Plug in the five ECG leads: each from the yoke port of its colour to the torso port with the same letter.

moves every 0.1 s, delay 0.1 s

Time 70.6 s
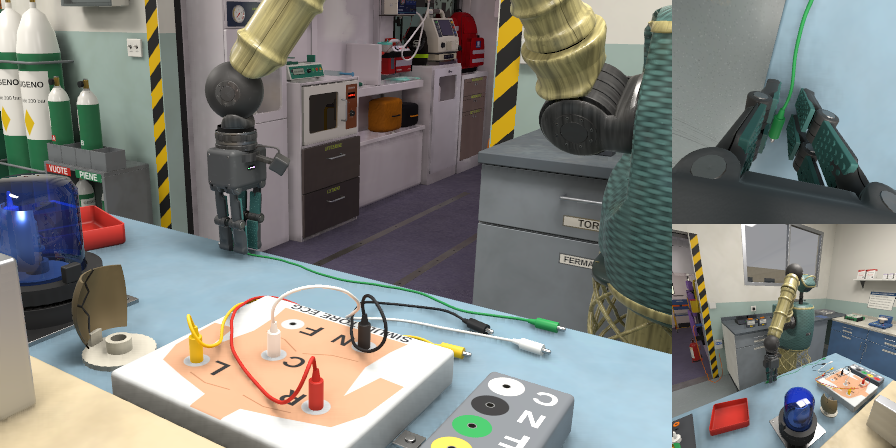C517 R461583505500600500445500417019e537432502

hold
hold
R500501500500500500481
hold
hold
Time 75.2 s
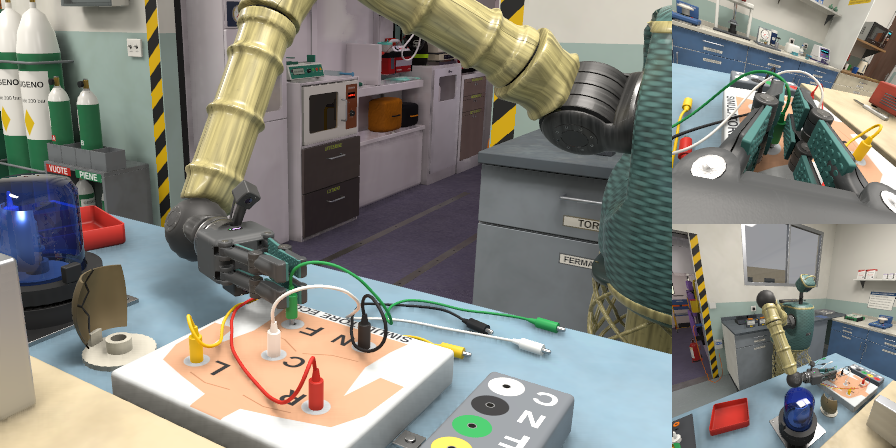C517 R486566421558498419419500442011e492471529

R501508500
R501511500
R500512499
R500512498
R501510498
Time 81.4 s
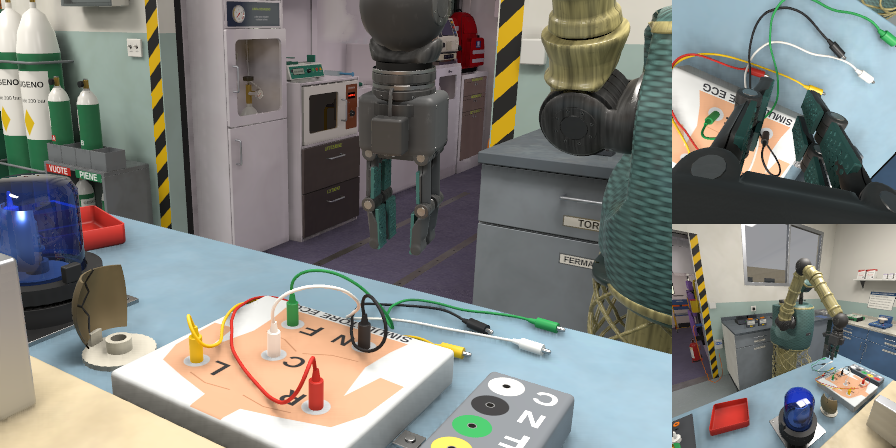C517 R519554425502600506595500468033e569418497

R505508498498481501500
R506508498498481500500
R506508498498481500500
R505508499499481500500
R505508498499481500500
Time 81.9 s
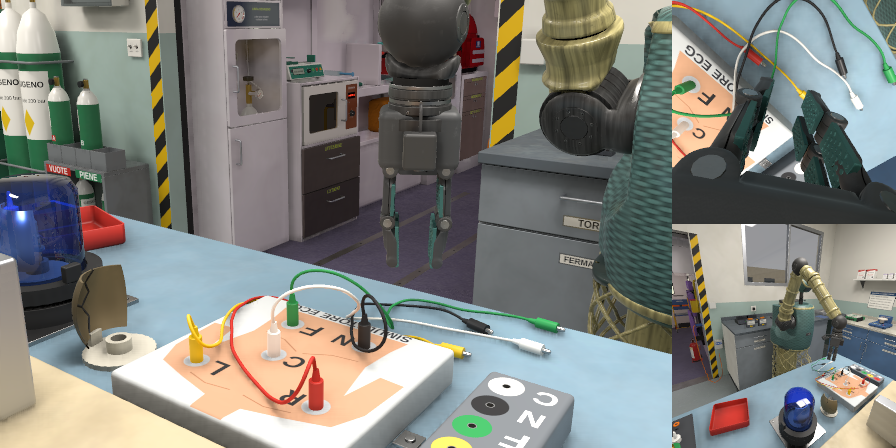C517 R521558424500600503600500500033e562419501

R504508498499481500500
R504508499499481500500
R504509499499481500500
R504509499499481500500
R503508499499481500500
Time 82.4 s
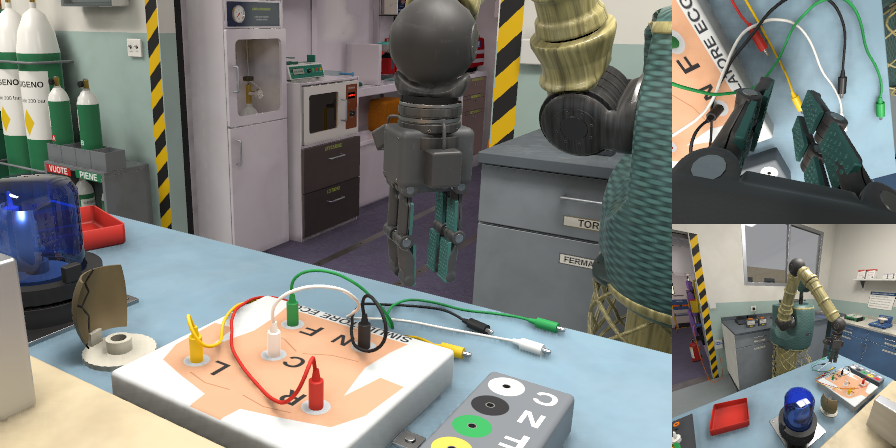C517 R523562423499600501594500535033e554421504

R503508499499481500500
R503509499499481499500
R503510499499481499500
R502509499500481500500
R502509499500481500500
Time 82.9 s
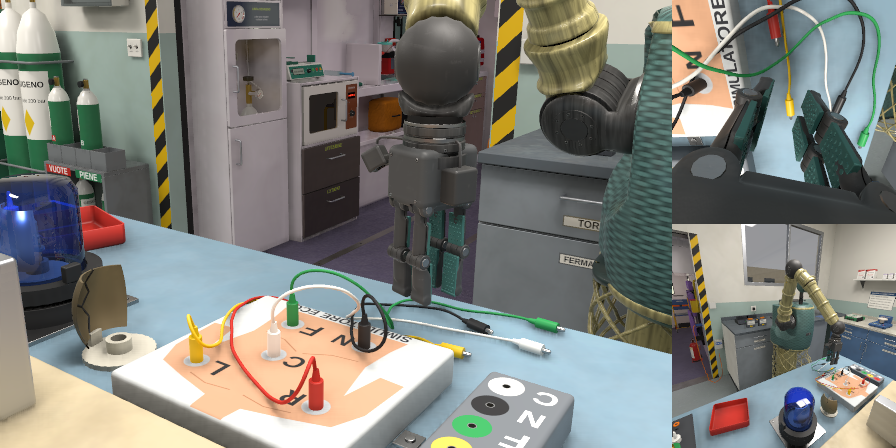C517 R525567423500600500575500566033e545425506

R502509499500481500500
R502511500500482500500
R501514500500486500500
R502516500499491500500
R502511499
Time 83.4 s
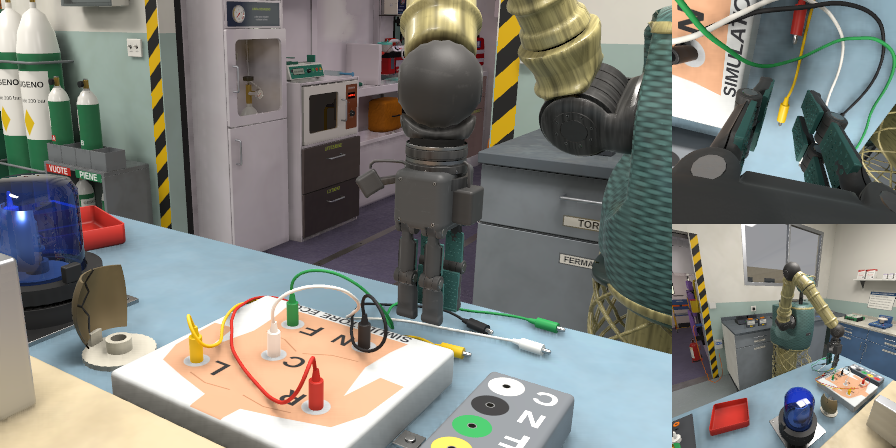C517 R525574423500600500552500585033e537430506

R501503500500499500500
R500499500
hold
R500501500500500500487
R501507502500499500500
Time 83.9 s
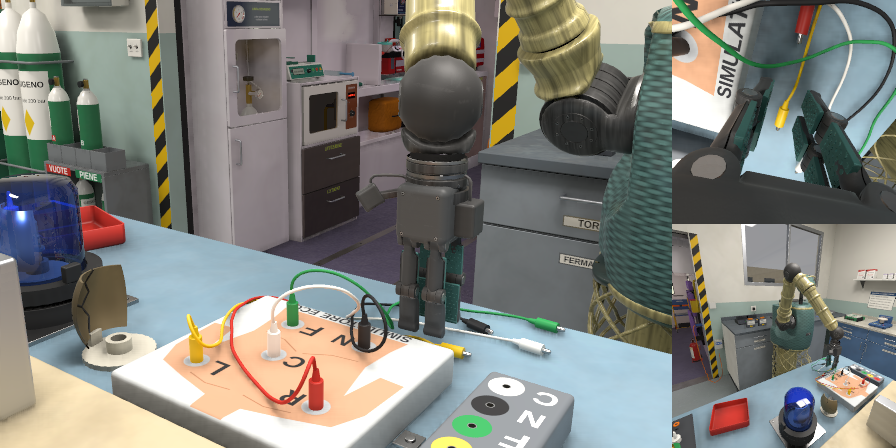C517 R526575423500600500550500586032e537430505

R502514503500498500500
R502516502
R501515501
R501511501
R500508500
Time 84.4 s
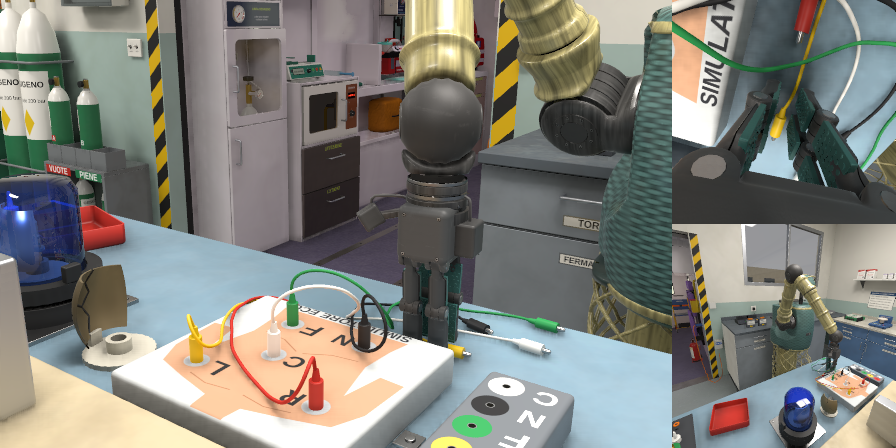C517 R526583424500600500549500587020e536433501

R500504500
hold
R500501500500500500481
hold
hold
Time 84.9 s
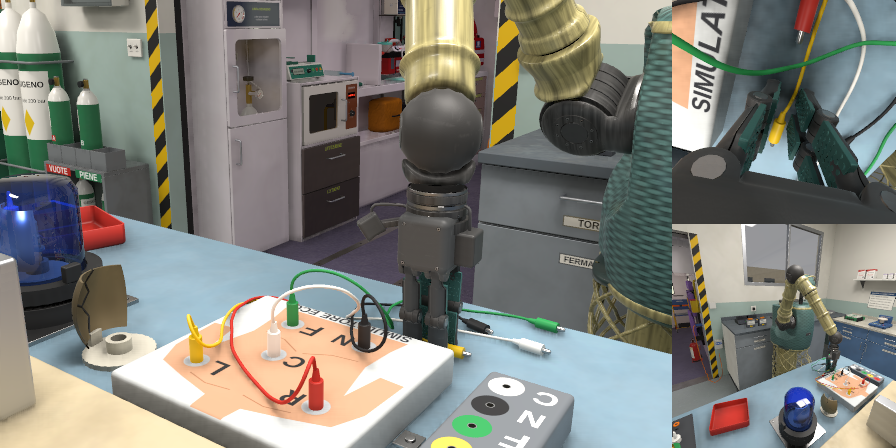C517 R526584424500600500549500587013e536433500

hold
hold
hold
R500485500
R501469499
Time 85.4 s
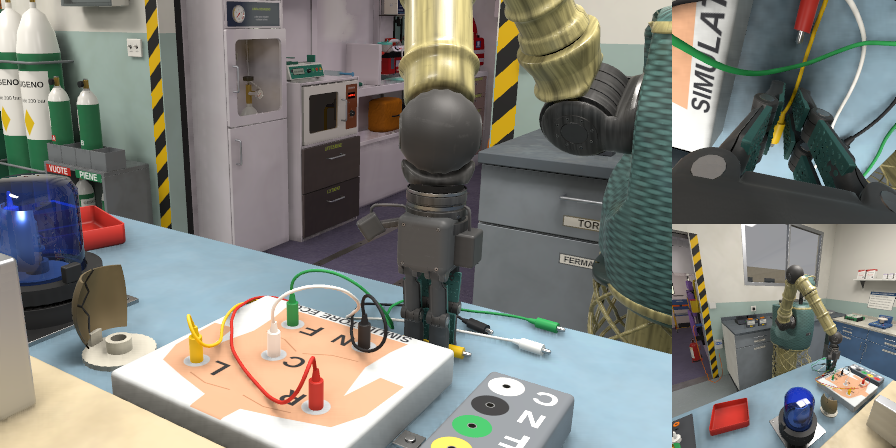C517 R526582424500600500549500587011e536433502

R503453498500498501500
R505446497501496501500
R506444495501494502500
R508445493502494503500
R511445490503493506500
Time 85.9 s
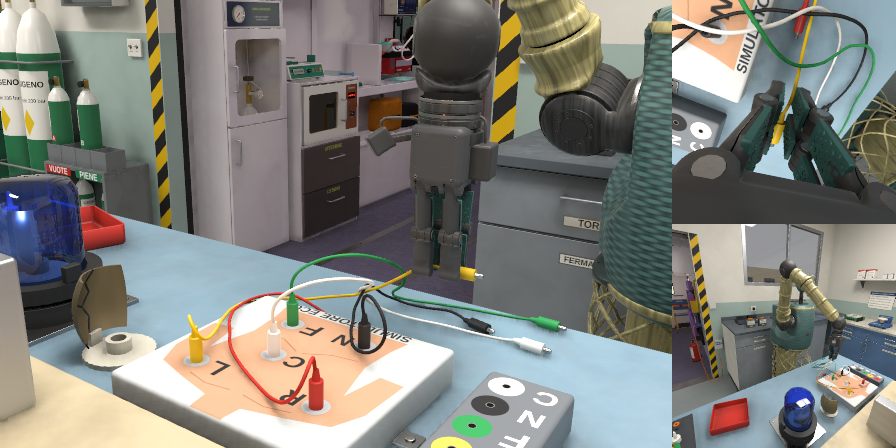C517 R528554422497600501542501591011e543423516

R513447485504493509500
R513452478505493512500
R511460474506494514500
R507478482504496510500
R503493493
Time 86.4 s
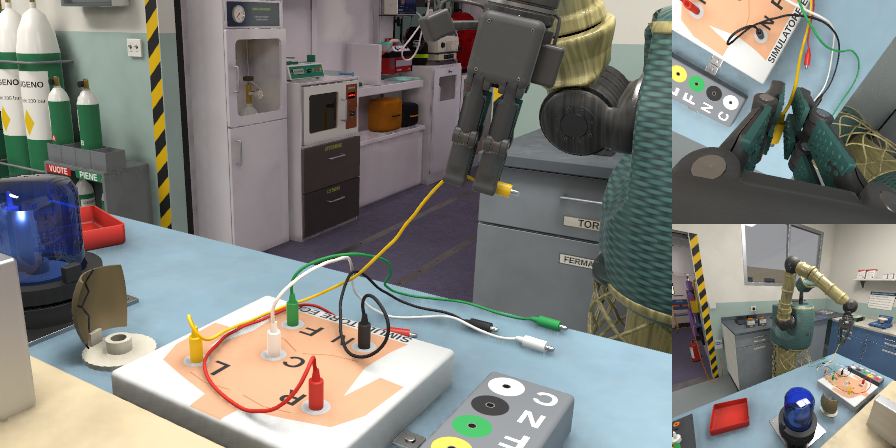C517 R534532412477597508531500595011e563416511

hold
hold
R501500499
R502500499
hold
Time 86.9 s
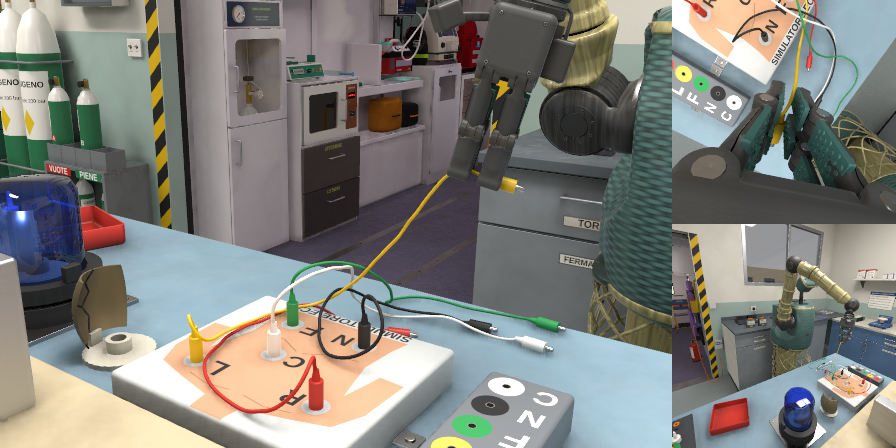C517 R534532412477597507531500595011e564416511

R500501501
hold
hold
hold
hold
Re493502502
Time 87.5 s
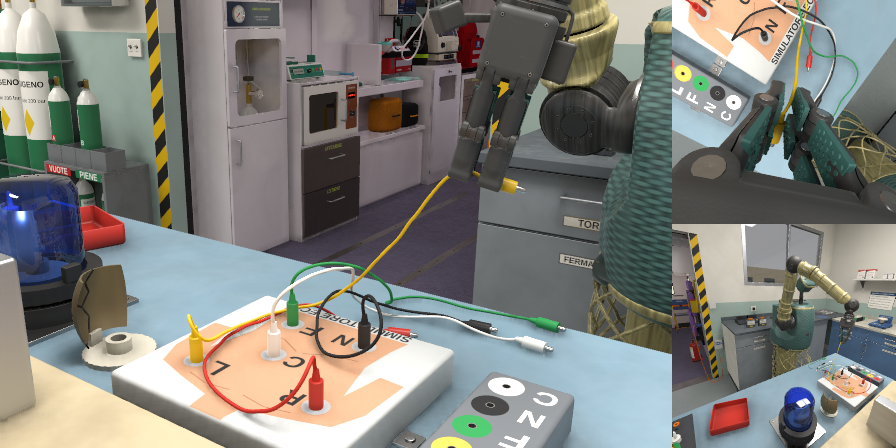C517 R534532412477597507531500595011e564416511

Re479506506
Re469510508
Re465513509
Re465514509
R501500500e466515508
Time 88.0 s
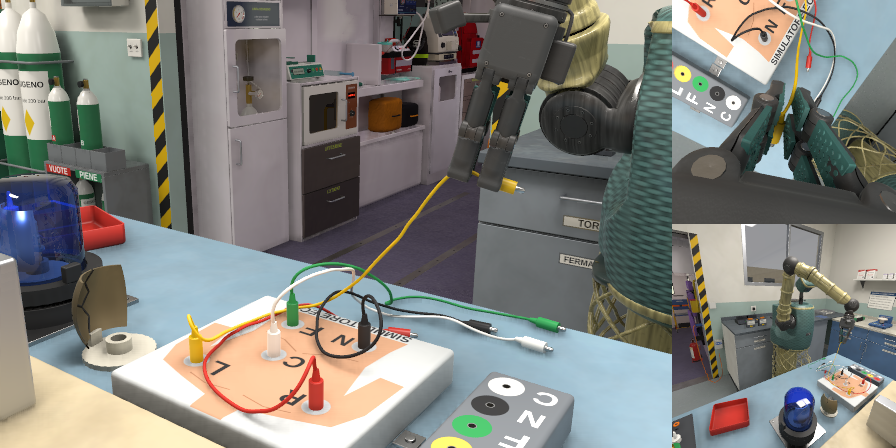C517 R534532412477597507531500595011e549421515

Re466517507
Re466518506
Re467519505
Re468521504
R501500499501500501500e471522501
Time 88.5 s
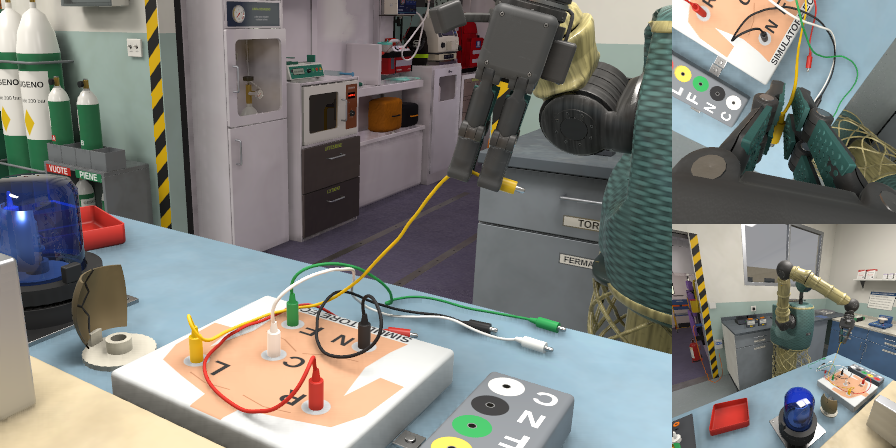C517 R534532412477597507531501595011e531430518

R501498487503499507500e488514483
R502496472504497514500e515500461
R502499462506496518500
R501504461506496519500
R496510463505497520500
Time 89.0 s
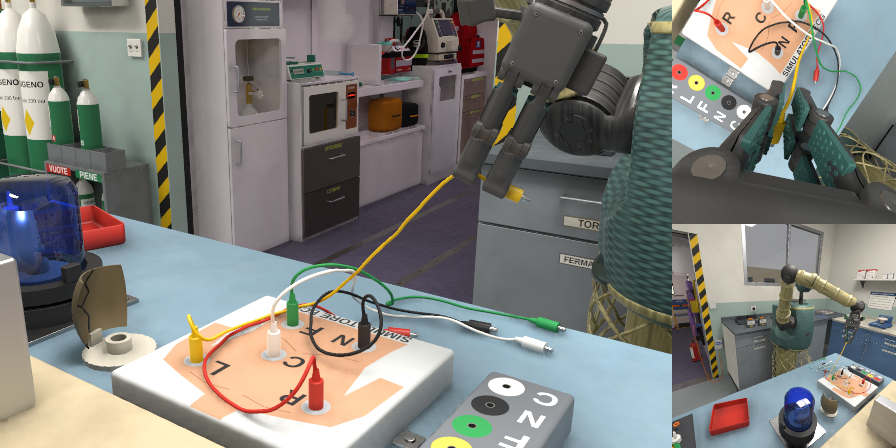C517 R535532400458590513527499596011e539432498

R493513464504497520500e540503445
R493513464504498520500e538508446
R494514465504498520500
R494515467505498520500
R494515469505498520500
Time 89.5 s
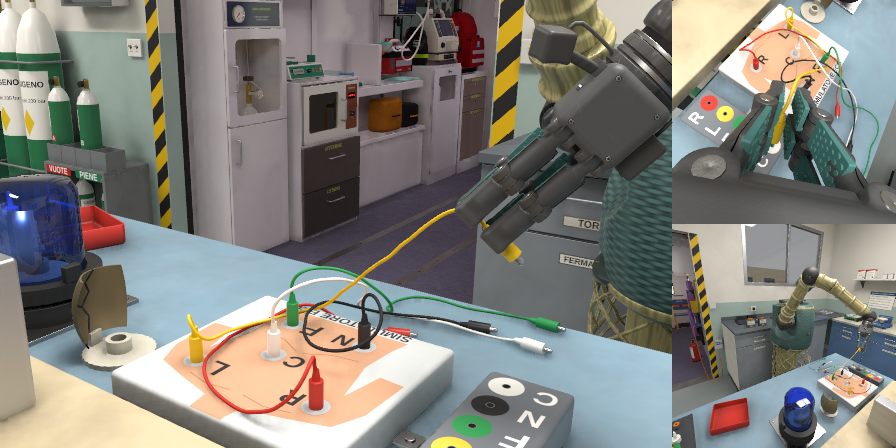C517 R531539381429568517524500597011e559437470

R493515472504498520500e536522455
R493515476504498520500
R493515479504498520500
R494515481504499520500e523530463
R496515484504499520500e510535466
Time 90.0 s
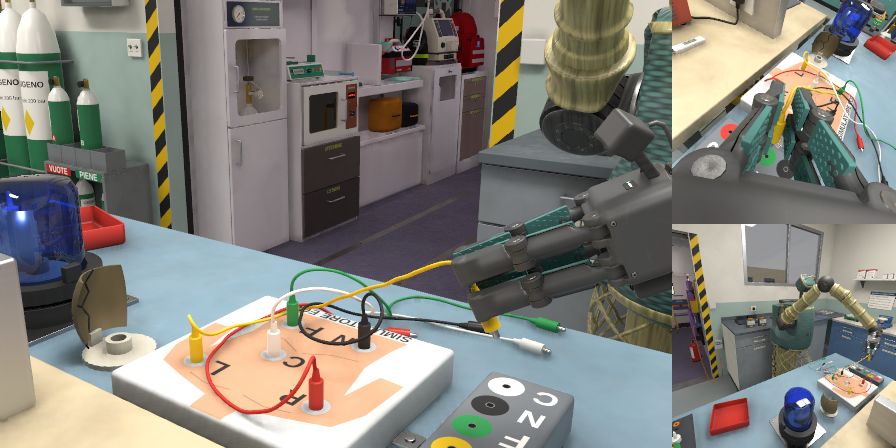C517 R528547368410538520521500598011e576450448

R495517487505499520500e512536467
R496518490505500520500e508538469
R499519491504500519500e505539472
R499523494503499514500e505534478
R498524498502499508500e505526484
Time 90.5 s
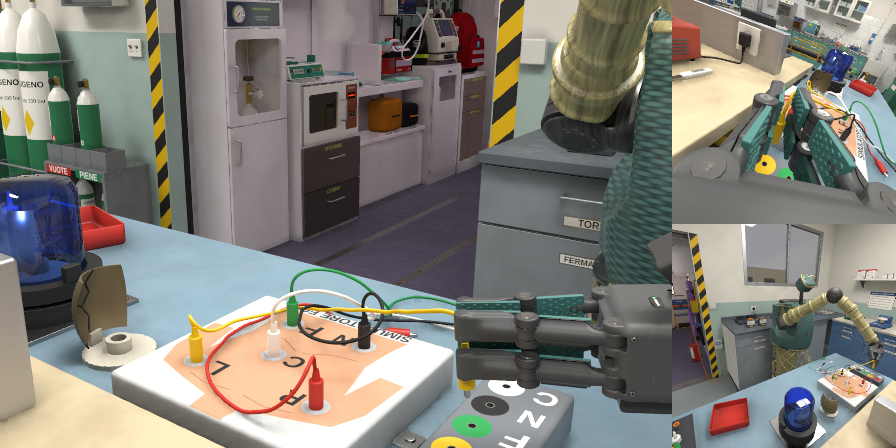C517 R526558361402502521521500598011e579470433

R500514500
R500504500
hold
hold
hold
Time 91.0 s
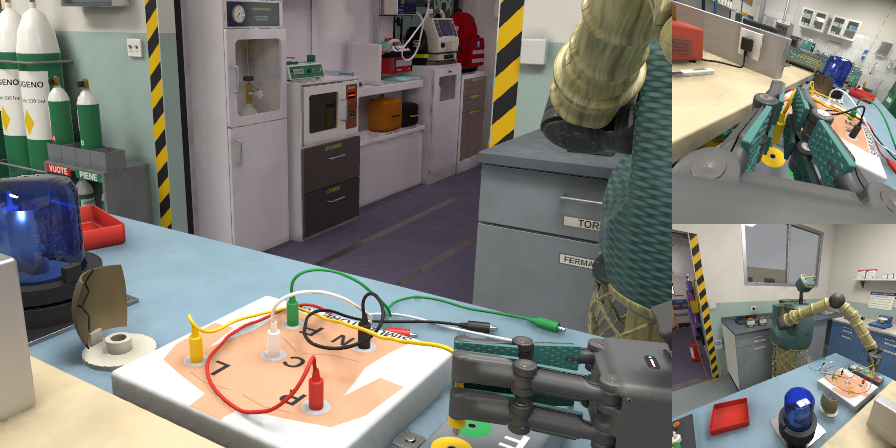C517 R526562361402499520520500598011e579473431

R501500500
R500502501
R499508504
R499511505500501500500
R500509503
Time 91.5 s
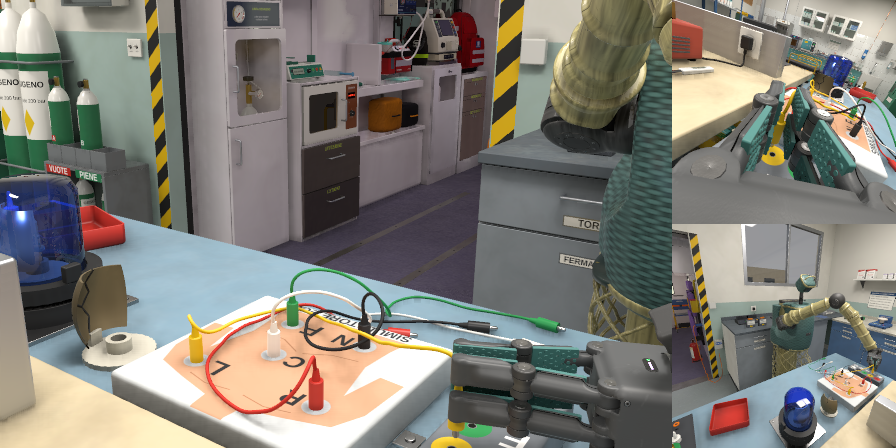C517 R526564362402499521521500598011e579475430

R500506501
R500506500
R500507500
R500508500
R500510500e496506498
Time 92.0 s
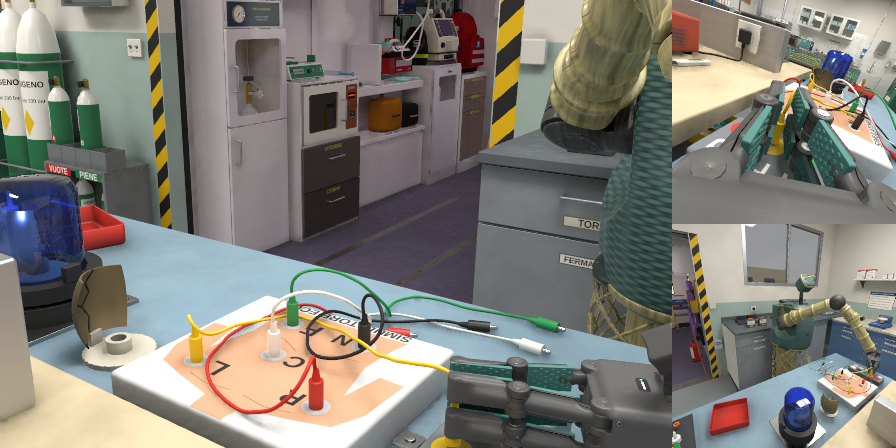C517 R525567363402499521521500598011e579477429

R500511500e495506498
R500510500
hold
hold
R500504500500500499500
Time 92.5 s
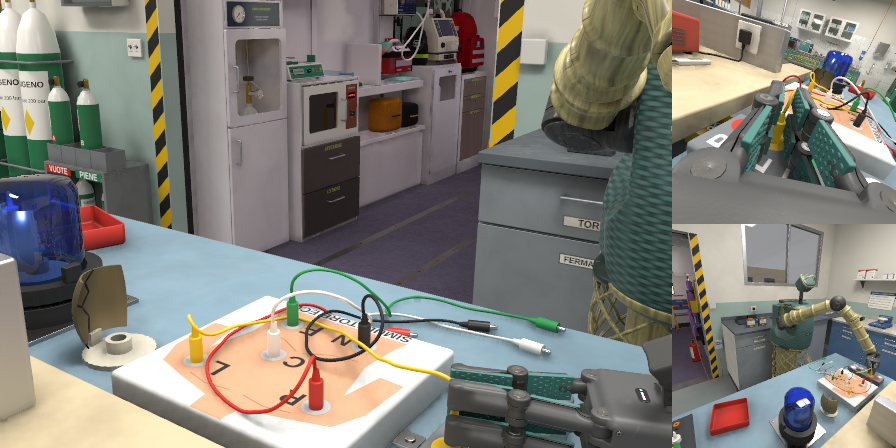C517 R526569363402497521521501598011e579478428

R501499501
R501498501500501500500
hold
R501498501500500500500
hold
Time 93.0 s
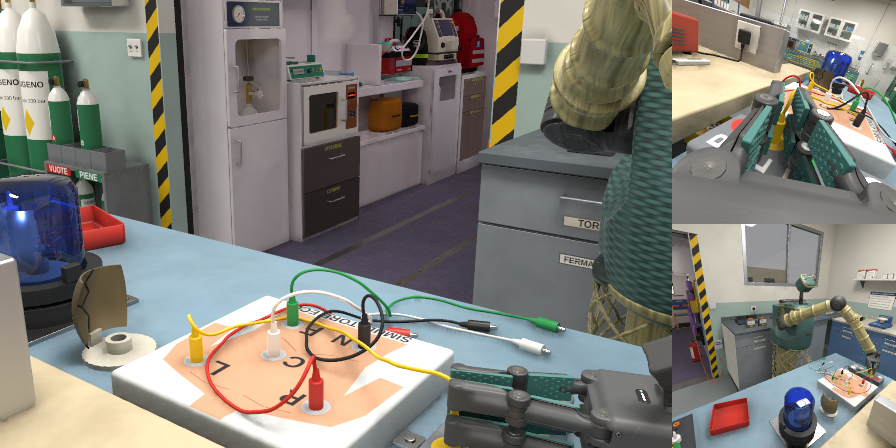C517 R526569363402497522522501598011e580478428

hold
hold
R501498500500501500510
hold
hold
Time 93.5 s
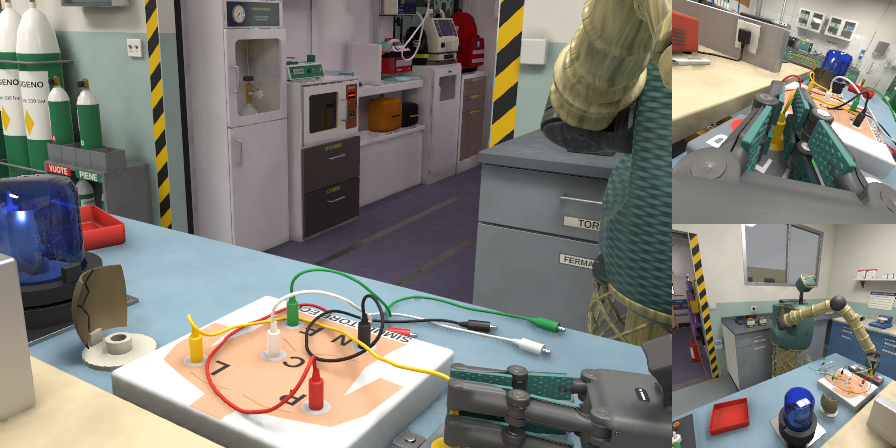C517 R526568363402498522522501598022e580478428

hold
R501498501500500499500
R506489500499500494500
R512480500498500488500e490473517
R516474502497501484500e484467523
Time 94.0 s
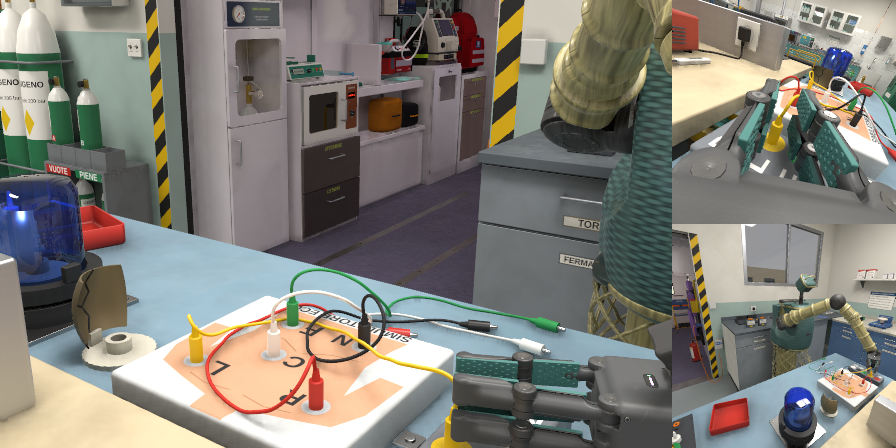C517 R529562363403510522522500598022e578472432

R515474505496503482500e482468525
R515476509495505482500e480469527
R515478512495505482511e478472528
R514479516495505482500e476474529
R514481519494506482500e474476531
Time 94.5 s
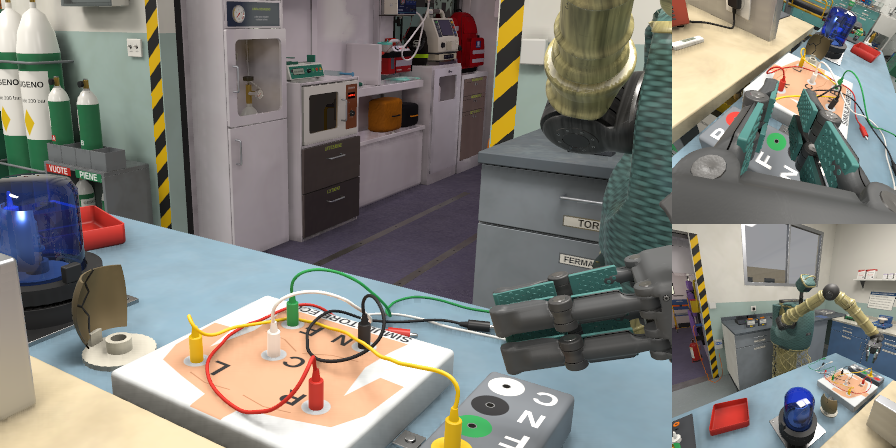C517 R537550369413542527530500595033e567456446

R513483522494506482500e472477533
R512486524494506482500e470480535
R511489528494506482500e468482537
R510491531493506482500e466484539
R509494533493506483500e464486541
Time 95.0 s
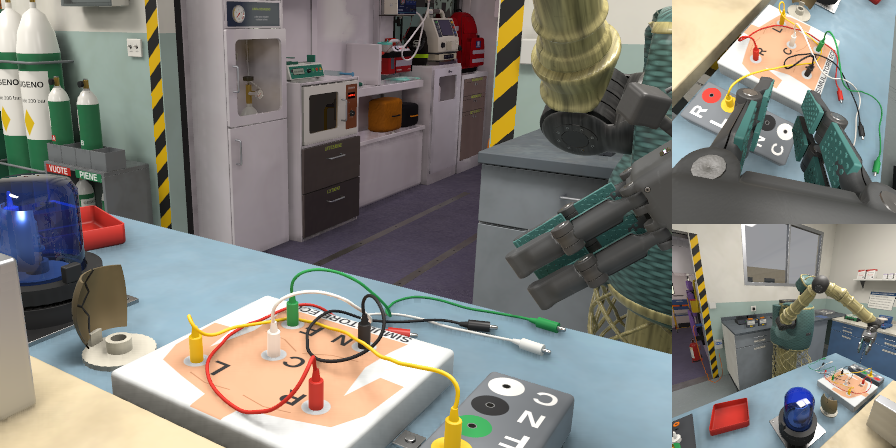C517 R544544383434570527539501592033e552445465

R509497535493506483500e463490543
R508501537492507483500e461494545
R507504539492507483500e460497547
R507508540492507483500e459501548
R506512540492507483500e459506549
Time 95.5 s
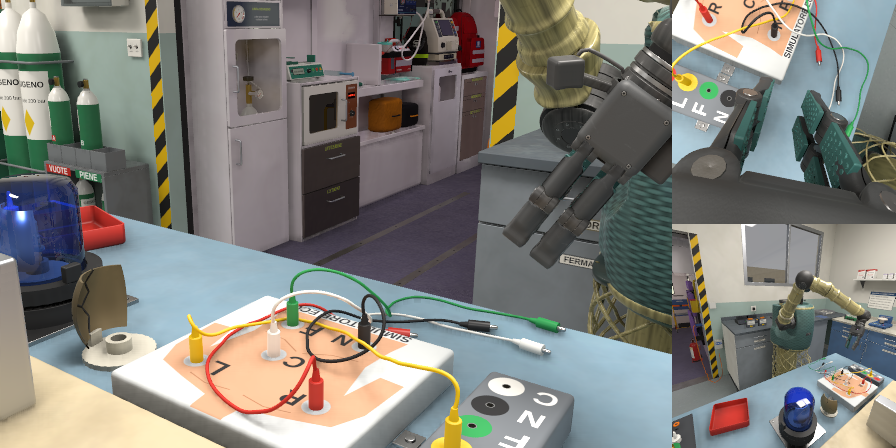C517 R548545403461590521549501587033e532441489

R505517540491507484500e459511550
R504523539491507484500e459515549
R503529537491508484500e459521547
R502535533490508485500e460526544
R502541526490508487500e464529536
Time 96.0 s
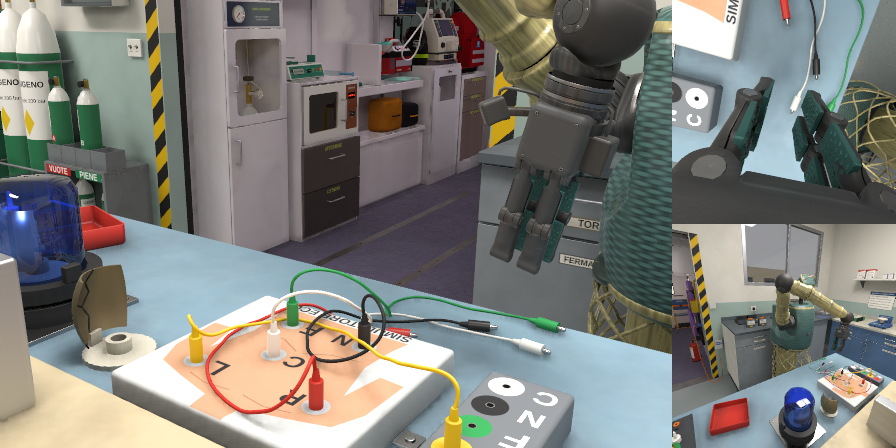C517 R549558421487599509559501580033e511450514

R501543519491507488500e469529526
R501538511494505491500e479524513
R501529505e488516502
R501516502499501499500
R501505500
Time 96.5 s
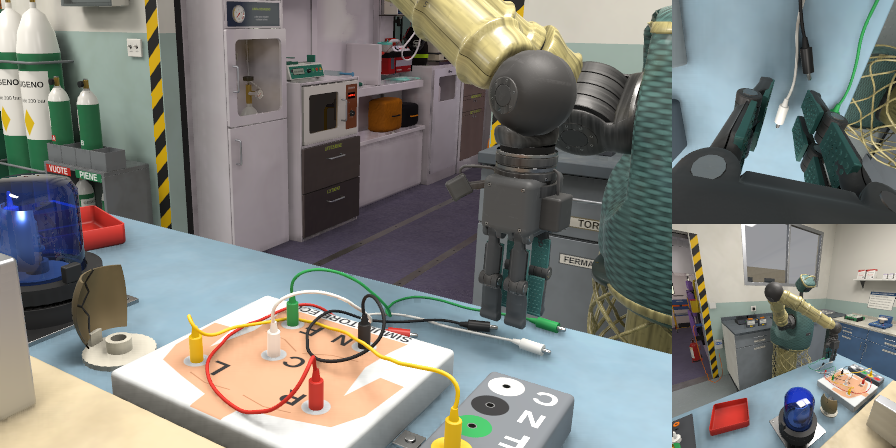C517 R549575426500600500565500576033e501460521

hold
hold
hold
hold
R500499500
hold
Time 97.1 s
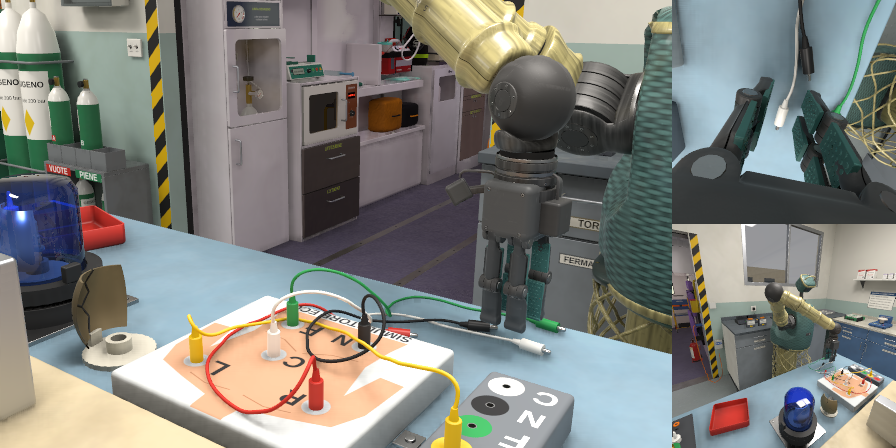C517 R549575426500600500566500575033e501460521

hold
R500500500
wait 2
R500507502500499499487
R501515504
R501517504500499500500
R501514501
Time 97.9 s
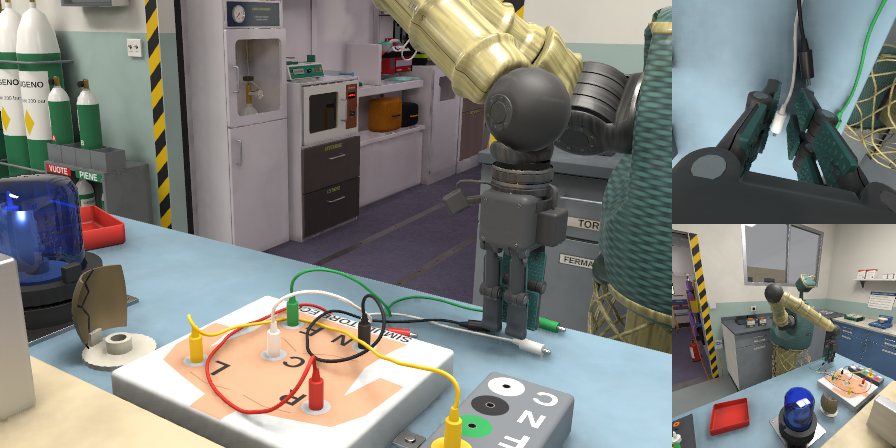C517 R549580428500600500565500576020e500462519

R501510500
R500508500
R500505500
hold
hold
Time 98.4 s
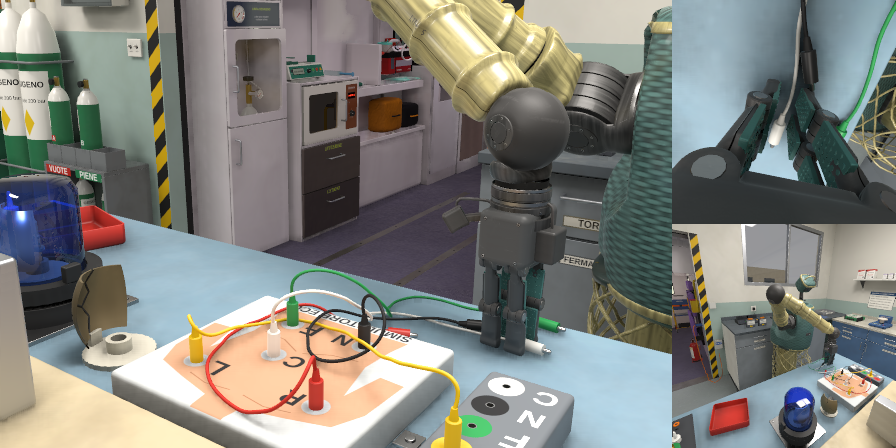C517 R549583428500600500565500576020e500463517

R501501500500500500481
hold
hold
hold
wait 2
R500487499e500498506
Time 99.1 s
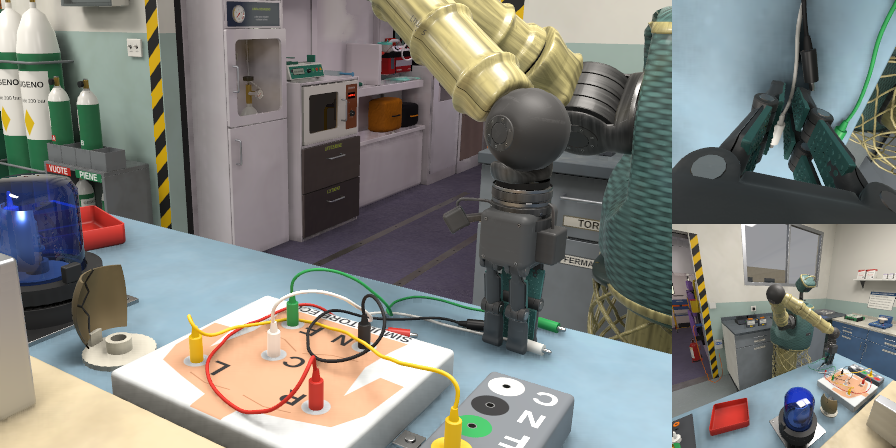C517 R550584428500600500565500576011e500463517

R499473499501499501500e504492509
R499466498504494505500e511483501
R500468496507490509500e519478488
R499472494509487511500e522477482
R499474492508486512500e522479482
